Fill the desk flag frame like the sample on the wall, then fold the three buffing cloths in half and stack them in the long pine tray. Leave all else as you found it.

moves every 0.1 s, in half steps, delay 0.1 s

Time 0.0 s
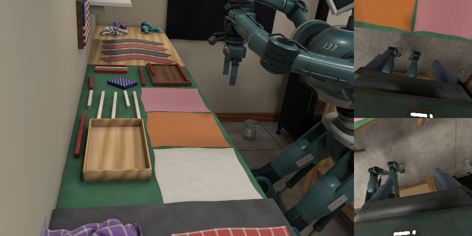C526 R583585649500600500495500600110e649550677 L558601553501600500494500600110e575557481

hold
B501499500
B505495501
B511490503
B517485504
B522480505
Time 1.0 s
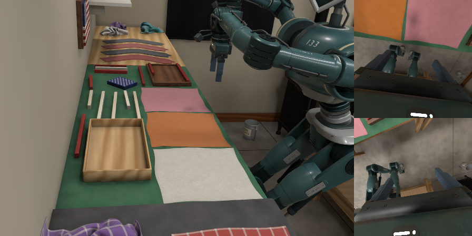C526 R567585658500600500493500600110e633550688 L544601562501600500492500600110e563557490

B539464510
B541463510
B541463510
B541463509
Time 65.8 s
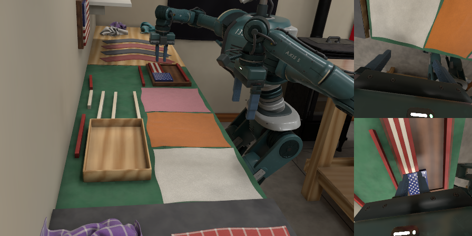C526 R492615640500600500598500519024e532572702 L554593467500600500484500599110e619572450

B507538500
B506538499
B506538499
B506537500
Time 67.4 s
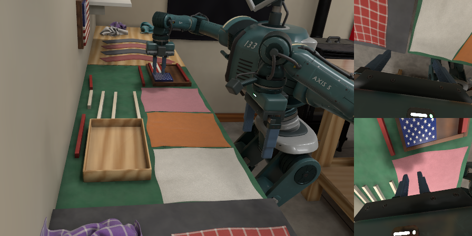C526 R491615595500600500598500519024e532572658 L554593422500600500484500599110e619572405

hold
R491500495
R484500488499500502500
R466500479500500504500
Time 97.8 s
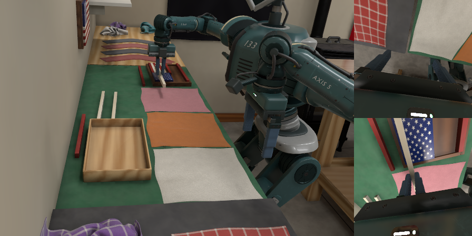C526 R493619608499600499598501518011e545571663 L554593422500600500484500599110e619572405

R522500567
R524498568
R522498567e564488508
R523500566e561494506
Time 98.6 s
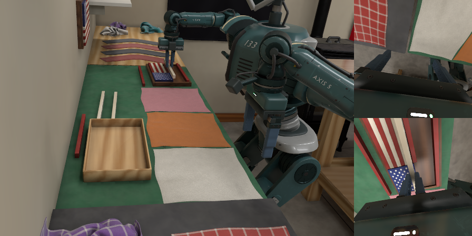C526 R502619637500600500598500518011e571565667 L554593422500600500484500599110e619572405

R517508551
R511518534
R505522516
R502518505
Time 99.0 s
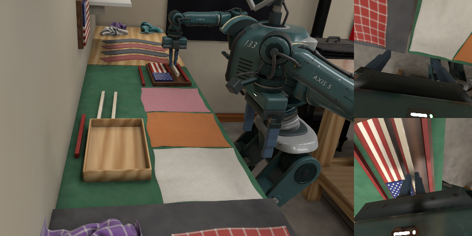C526 R506621648500600500598500519011e579563666 L554593422500600500484500599110e619572405

R500510500
R500504500
hold
hold
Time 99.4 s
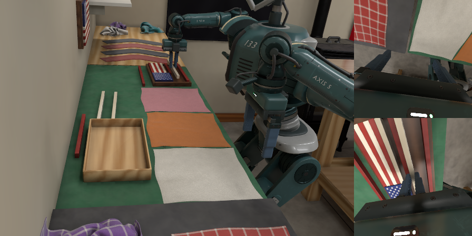C526 R506623648500600500598500519011e579563666 L554593422500600500484500599110e619572405

hold
R499504497
R499508497
R498510499
R498510499
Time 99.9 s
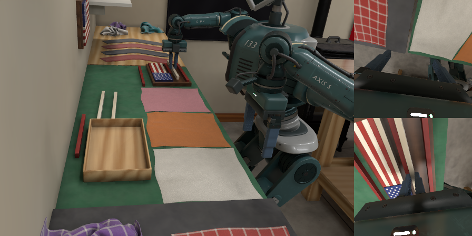C526 R506624648500600500598500519011e579563666 L554593422500600500484500599110e619572405

R500508500
R500506500
hold
hold
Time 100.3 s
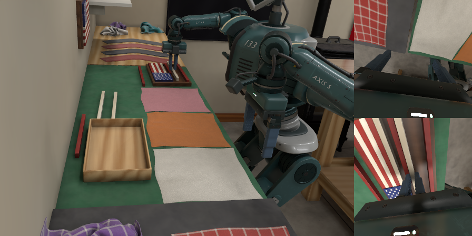C526 R506626648500600500598500519011e578563666 L554593422500600500484500599110e619572405

hold
R500502500
R500504500
R500506500
R500506500
R498504499
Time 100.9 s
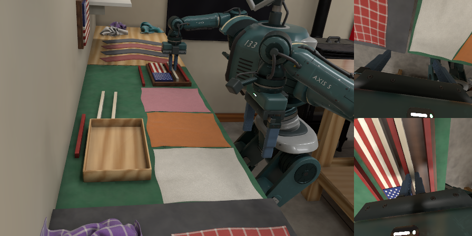C526 R506627648500600500598500519011e578563666 L554593422500600500484500599110e619572405

R496502500
R494502499
R492502498
R490502497
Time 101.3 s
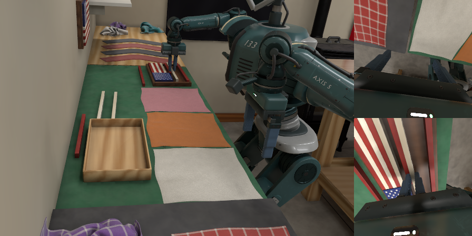C526 R505627648500600500598500519011e577563666 L554593422500600500484500599110e619572405

R489502499
R503500502
hold
hold
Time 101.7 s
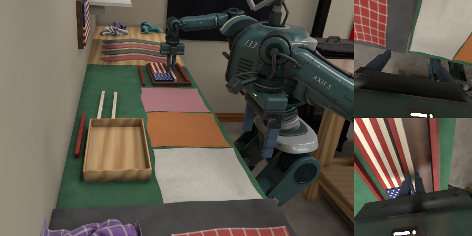C526 R504627648500600500598500519011e576563666 L554593422500600500484500599110e619572405

hold
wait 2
R498502499
R497502498
R495502497
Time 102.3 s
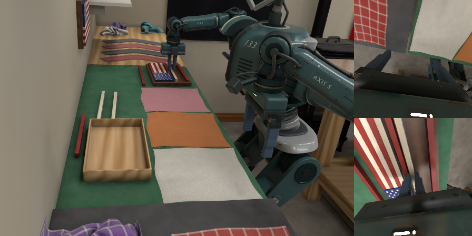C526 R505627648500600500598500519011e577563666 L554593422500600500484500599110e619572405

R492502498
R494502499
R496502500
R496502500
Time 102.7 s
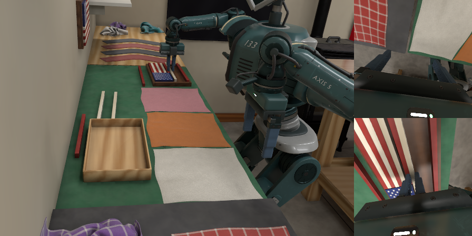C526 R503627647500600500598500519011e576564666 L554593422500600500484500599110e619572405

R496502500
hold
hold
R498502499
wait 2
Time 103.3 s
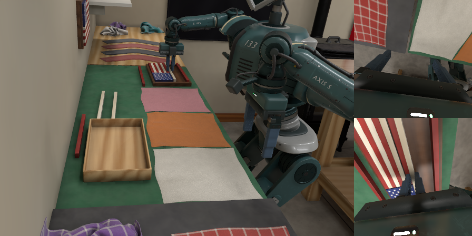C526 R503627647500600500598500519011e575564666 L554593422500600500484500599110e619572405

hold
R500500500
R500500500500500500505
hold
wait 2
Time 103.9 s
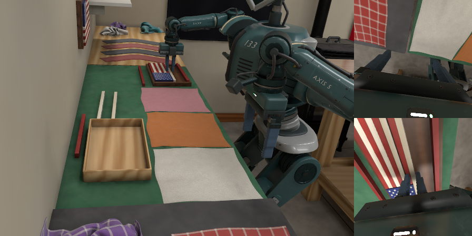C526 R503627647500600500598500519016e575564666 L554593422500600500484500599110e619572405

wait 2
R500494500
R500486500
R500472500
R499460497
R495454488
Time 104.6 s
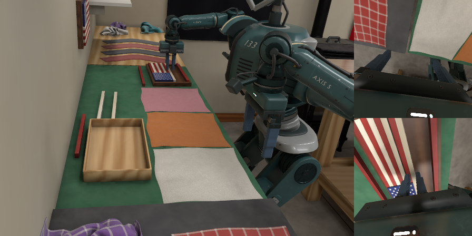C526 R503624647500600500598500519016e575564666 L554593422500600500484500599110e619572405

R488458473
R476474450501500503500
R467490429499502506500
R462500417499502506500
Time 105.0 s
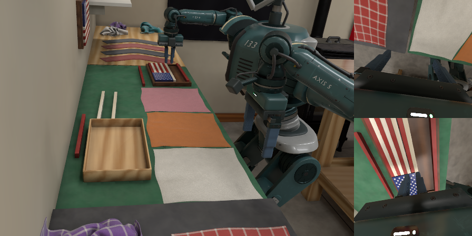C526 R500616642499600500598501519016e571564667 L554593422500600500484500599110e619572405

R461502414499500506500
R462500417499500506500
R462500417498500508503
R462500417498500508500
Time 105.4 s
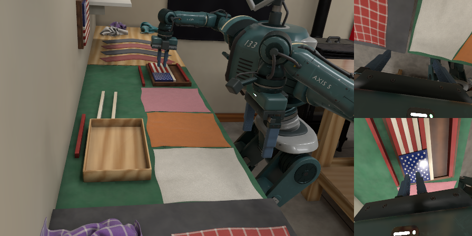C526 R492616624494600499598506518016e557568666 L554593422500600500484500599110e619572405

R460500416499500506500
R460500416499500506500
R463500415499502506500e419510468
R462500417498502508500e423510461
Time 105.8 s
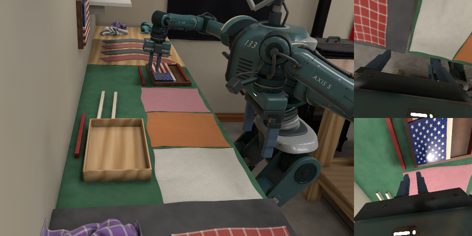C526 R484616606490599498598510518019e540572661 L554593422500600500484500599110e619572405

R462498417498500508500e425512458
R462500417499500506500e424512451
R460498416501500507500
R463500415499500506500
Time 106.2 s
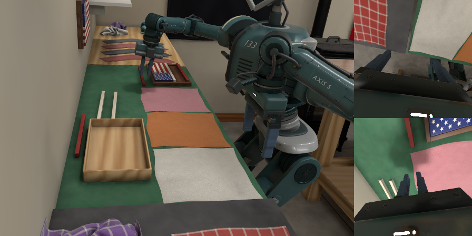C526 R476616588485599498597515517019e523574652 L554593422500600500484500599110e619572405

R463500415498500508500
R462500417498502508500
R462500417498502508503
R463500415499500506500
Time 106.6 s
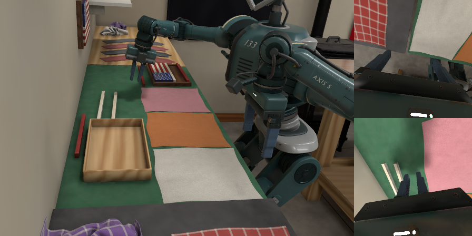C526 R468616570480598497597520517019e509576639 L554593422500600500484500599110e619571405

R463498415499500506500
R463498415498500508500
R462498417498500508500
R462500417499500506500
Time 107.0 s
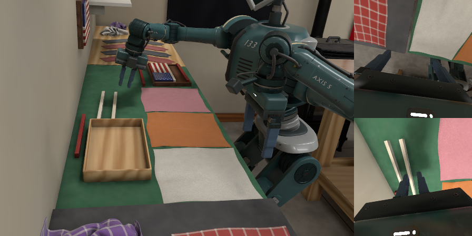C526 R460616552476597496596525516022e499577623 L554593422500600500484500599110e619571405

R463500415499500506500
R465500416498500508500
R464498418498500508500
R462498417498500508500
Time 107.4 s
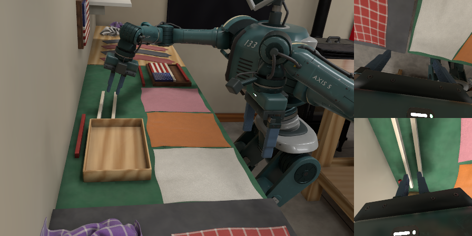C526 R452616534471596496594529516022e493576606 L554593422500600500484500599110e619571405

R462502417499500506500
R461514423499500506500
R458526431
R456538443
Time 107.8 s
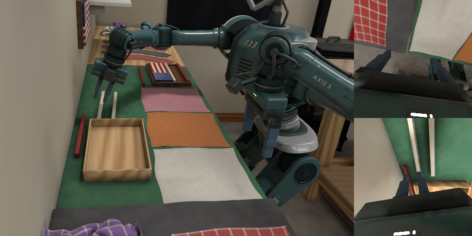C526 R444617517467594495593533515022e491575588 L554593422500600500484500599110e619571405

R459544454
R468544471
R478540486
R485530494
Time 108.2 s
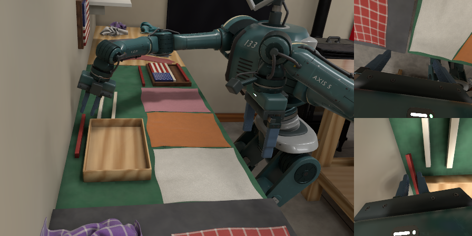C526 R436625507466594495593534515022e493577573 L554593422500600500484500599110e619571405

R492520498
hold
hold
R499500502
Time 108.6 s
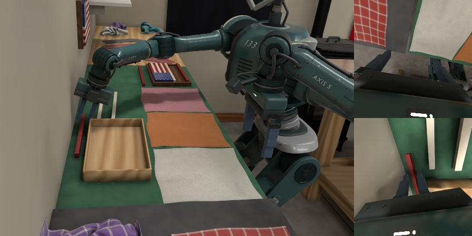C526 R434629506466594495593534515022e494579571 L554593422500600500484500599110e619571405

hold
hold
R498504499
R498508499
R498510499
